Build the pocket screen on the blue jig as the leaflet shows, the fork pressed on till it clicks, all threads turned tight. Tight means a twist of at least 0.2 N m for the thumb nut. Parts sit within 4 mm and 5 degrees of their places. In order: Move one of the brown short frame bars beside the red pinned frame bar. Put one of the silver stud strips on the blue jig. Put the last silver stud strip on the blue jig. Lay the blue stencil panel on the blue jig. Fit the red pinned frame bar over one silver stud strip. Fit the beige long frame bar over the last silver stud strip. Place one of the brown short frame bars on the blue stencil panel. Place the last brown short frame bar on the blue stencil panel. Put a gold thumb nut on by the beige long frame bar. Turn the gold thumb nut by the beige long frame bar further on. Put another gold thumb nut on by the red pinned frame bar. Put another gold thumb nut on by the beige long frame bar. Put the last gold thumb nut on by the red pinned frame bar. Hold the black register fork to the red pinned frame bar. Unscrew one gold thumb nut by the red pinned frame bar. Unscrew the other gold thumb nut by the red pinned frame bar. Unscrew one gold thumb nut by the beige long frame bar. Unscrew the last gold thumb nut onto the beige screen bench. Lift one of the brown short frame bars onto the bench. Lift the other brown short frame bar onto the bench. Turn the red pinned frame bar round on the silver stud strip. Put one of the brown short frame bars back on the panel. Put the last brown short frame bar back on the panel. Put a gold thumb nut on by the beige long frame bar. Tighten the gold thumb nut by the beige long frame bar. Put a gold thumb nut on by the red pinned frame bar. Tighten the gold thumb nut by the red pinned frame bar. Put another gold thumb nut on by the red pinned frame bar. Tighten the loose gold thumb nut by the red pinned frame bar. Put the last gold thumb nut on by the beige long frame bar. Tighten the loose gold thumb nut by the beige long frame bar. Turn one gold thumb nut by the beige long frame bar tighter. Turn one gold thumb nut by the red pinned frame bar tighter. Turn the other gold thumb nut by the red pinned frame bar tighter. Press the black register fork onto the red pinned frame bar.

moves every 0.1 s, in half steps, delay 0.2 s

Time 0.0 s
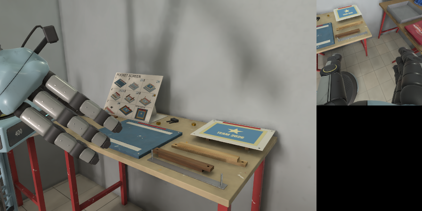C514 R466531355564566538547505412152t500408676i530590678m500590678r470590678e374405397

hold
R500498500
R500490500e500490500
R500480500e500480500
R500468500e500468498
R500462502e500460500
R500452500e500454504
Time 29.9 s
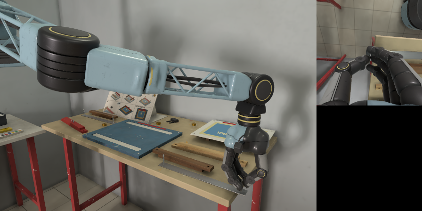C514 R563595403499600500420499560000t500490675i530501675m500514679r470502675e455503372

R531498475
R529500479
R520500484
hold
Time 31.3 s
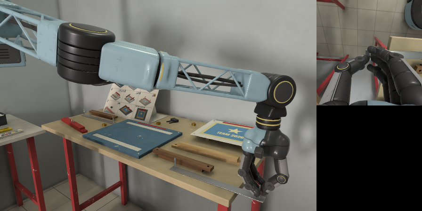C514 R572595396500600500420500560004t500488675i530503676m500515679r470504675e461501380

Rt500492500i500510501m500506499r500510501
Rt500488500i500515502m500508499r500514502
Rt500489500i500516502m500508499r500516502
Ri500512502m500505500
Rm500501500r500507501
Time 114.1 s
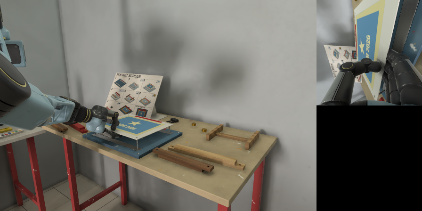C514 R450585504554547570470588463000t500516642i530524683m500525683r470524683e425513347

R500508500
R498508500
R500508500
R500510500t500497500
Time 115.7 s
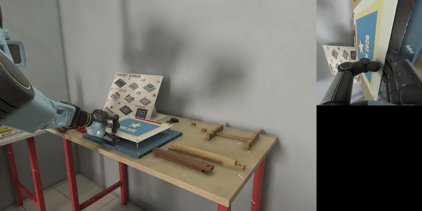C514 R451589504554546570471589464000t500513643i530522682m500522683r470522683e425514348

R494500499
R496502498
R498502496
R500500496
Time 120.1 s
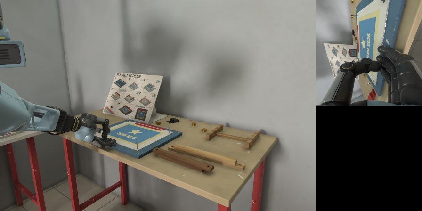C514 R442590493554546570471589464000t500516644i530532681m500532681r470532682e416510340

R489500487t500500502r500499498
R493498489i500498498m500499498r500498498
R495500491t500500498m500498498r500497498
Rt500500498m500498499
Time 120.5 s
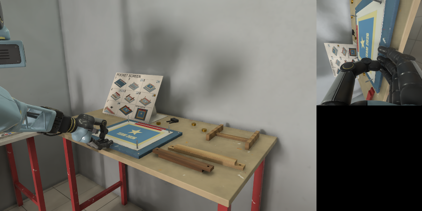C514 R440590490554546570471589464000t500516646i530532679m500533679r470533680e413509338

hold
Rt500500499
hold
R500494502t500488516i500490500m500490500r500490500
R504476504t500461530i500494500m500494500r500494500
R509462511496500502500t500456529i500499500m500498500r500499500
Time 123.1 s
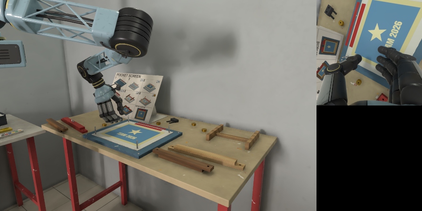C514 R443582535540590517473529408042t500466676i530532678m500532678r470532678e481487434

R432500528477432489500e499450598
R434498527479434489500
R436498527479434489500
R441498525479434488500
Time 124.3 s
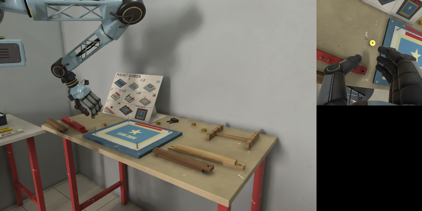C514 R403582552532590529590480463042t500466676i530532678m500532678r470532678e470456495

R438498529470436500500e446432568
R436498531467436506500e445430560
R438500531466442512500e443440554
R442502529466448514500e448454548
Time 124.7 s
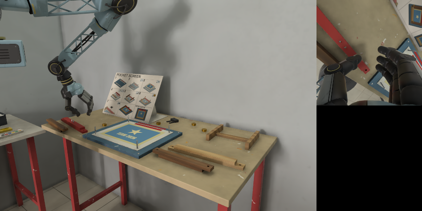C514 R390582557523594526596473512042t500466676i530532678m500532678r470532678e460444511

R445510526468452514500e457478543
R453526525472456517500e465506540
R464542518478464516500
R481548510487478511500
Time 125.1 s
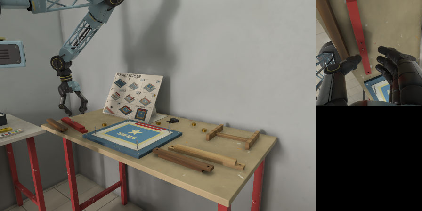C514 R378583563509599510585487552042t500466676i530532678m500532678r470532678e449435522

R492542503493488505500
R498524500
hold
hold
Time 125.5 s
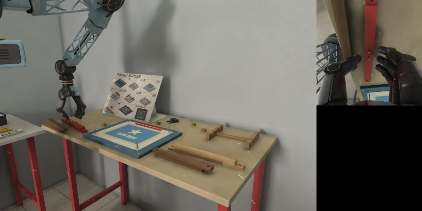C514 R372591565501600500574500567042t500466676i530532678m500532678r470532678e445441527

hold
R500516498
R500532498
R500542498
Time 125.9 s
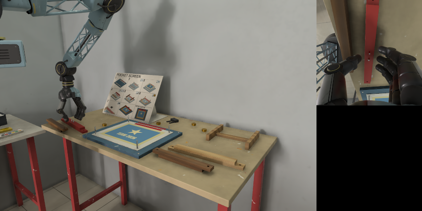C514 R372592565500600499574500568042t500466676i530532678m500532678r470532678e445442528

R500536500
R500522498
hold
hold
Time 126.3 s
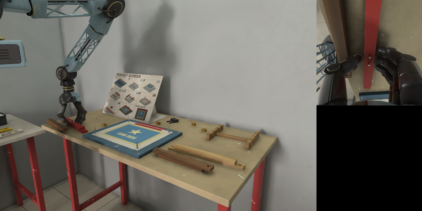C514 R372599565500600499574500568042t500466676i530532678m500532678r470532678e445448530

hold
Rt500503500i500497500m500496500r500497500
Rt500506500i500493500m500493500r500493500
Rt500510500i500490500m500490500r500490500
Rt500511500i500488500m500488500r500488500
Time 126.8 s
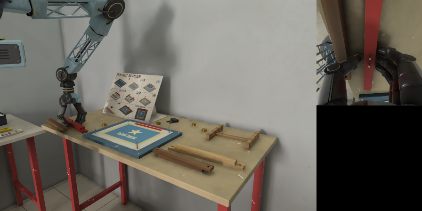C514 R372600565500600500574500567038t500468676i530530678m500529678r470529678e445448530

Rt500502500i500499500m500499500r500499500
Rt500509496i500497498m500496498r500497498
Rt500520491i500492496m500491496r500492496
Rt500528487i500486495m500486494r500486495
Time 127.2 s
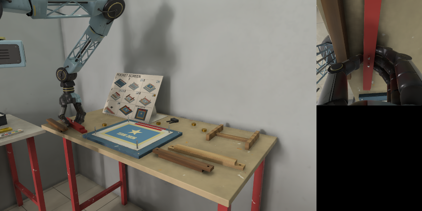C514 R372600565500600500574500567027t500473676i530524678m500524678r470524678e445448530

Rt500526488
Rt500526489i500484495m500484495r500484495
hold
hold
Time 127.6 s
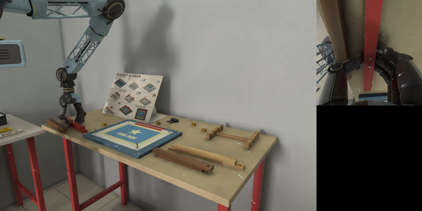C514 R372600565500600500574500567024t500476674i530524677m500523678r470523677e445448530

R500480500e505488493
R500456500e503468488
R500424500e502438482
R500400498e503418474
R510386497e509404459
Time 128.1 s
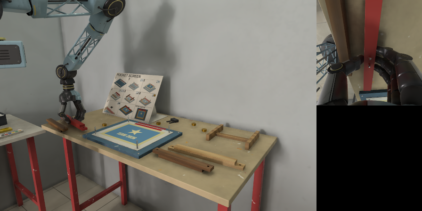C514 R373595565501600500574500567024t500476674i530523677m500523678r470523678e445446528

R529386495500498500500e517406444
R562410487
R595440481498496500500
R618472476498496500500
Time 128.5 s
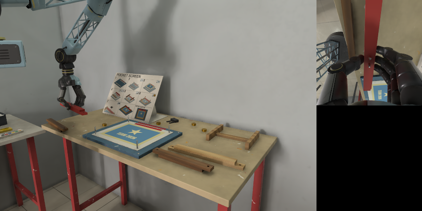C514 R376573564501600501573499568024t500476674i530523677m500523678r470523678e447427521

R626490476500494500500
R626498474
R626500474498496500500e546494413
R624500474498494500500
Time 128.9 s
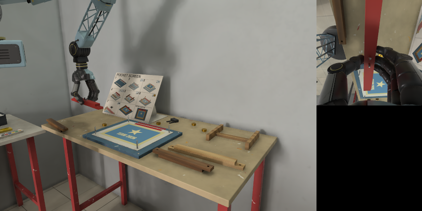C514 R399568560501600500571499571024t500476674i530523677m500523678r470523678e456418503

R624500474500494500500
R624498474500494500500
R624498474500494498500
R624500474500494498500
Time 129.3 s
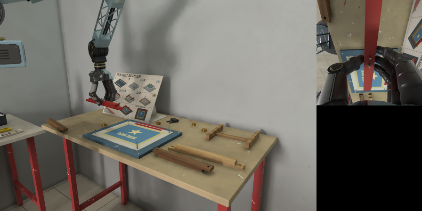C514 R425567555501600500568500573024t500476674i530523677m500523678r470523678e464417486

R624500474500496498500
R624500474498496500500
R624500474500496500500
R624502476500494500500
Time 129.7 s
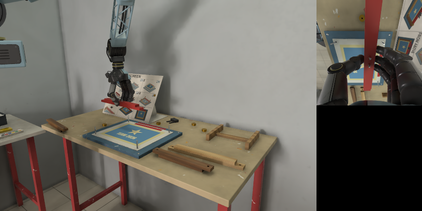C514 R450568550501600500565499576024t500476674i530523677m500523678r470523678e470417471

R618506476
R597524481500496498500
R572544486
R539560491
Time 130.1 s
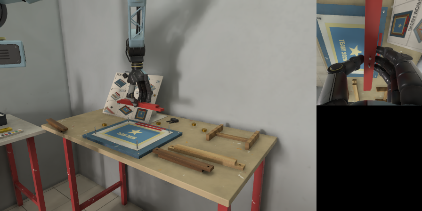C514 R474568545501600500563500578024t500476674i530523677m500523678r470523678e474422459

R519560496
R502552500
R498542502
R500524500
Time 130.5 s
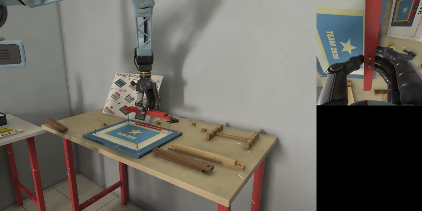C514 R482580543501600500562500578024t500476674i530523677m500523678r470523678e477432458

hold
hold
R498498502500498500500
hold
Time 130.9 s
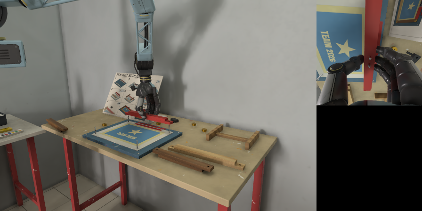C514 R482584543501600500562499578024t500476674i530523677m500523678r470523678e478436459

hold
hold
R500502498502500496500t500525490m500483494
R500506498507500493500
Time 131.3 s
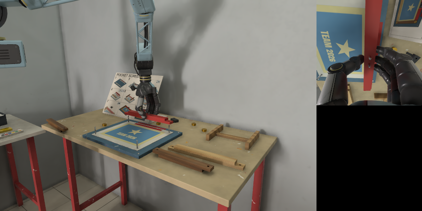C514 R482584544501600500561499579024t500476674i530523677m500523678r470523678e478436460

R500510498509500493500
R500510498507500495500
R500512498
R500512500
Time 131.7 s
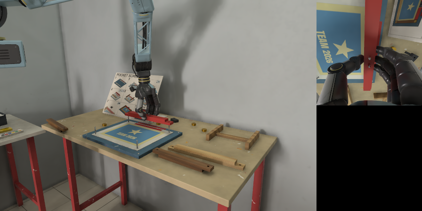C514 R482586544505600504561494579024t500476675i530523677m500523678r470522678e478435459

R500512500
R500510500
R500510500
R500510500
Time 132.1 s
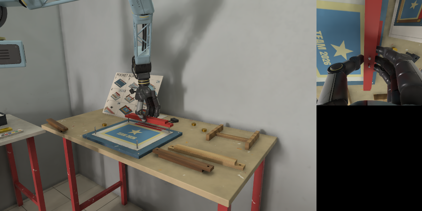C514 R482589543506600505561493579024t500476675i530523677m500523678r470522678e478436460

R500512500
R498512500
R498512500
R500510500
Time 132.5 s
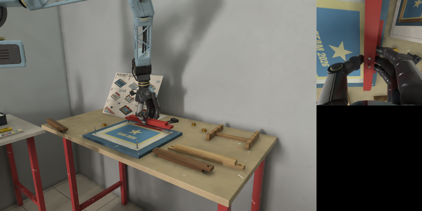C514 R482591544506600505561493579024t500476675i530523677m500523678r470522678e478438460

R500510500
R500512498
R500512498
R500512500
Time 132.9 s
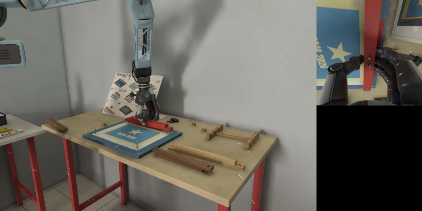C514 R482593544506600505561493579024t500476675i530523677m500523678r470522678e479440461

R500510500
R500512500
R500508500
R500498500
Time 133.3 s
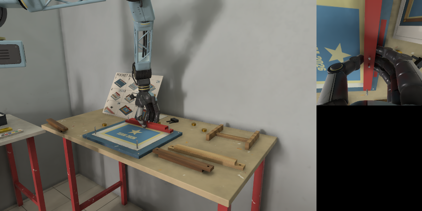C514 R482596543506600505561493579024t500476675i530523677m500523678r470522678e479442462

hold
hold
hold
R500500500
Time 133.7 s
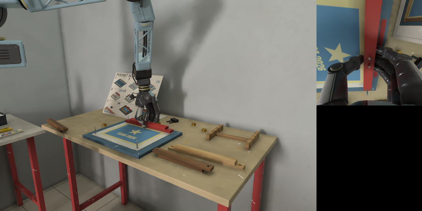C514 R482596543506600504561493579024t500476675i530523677m500523678r470522678e479442462

hold
Rt500517494i500490497m500489497r500490497
Rt500504499i500498499m500497499r500498499
Rt500499500i500501500m500501500r500501500
hold
Rt500499500
Rt500499500i500501500m500501500r500501500
Rt500496500i500503500m500503500r500503500
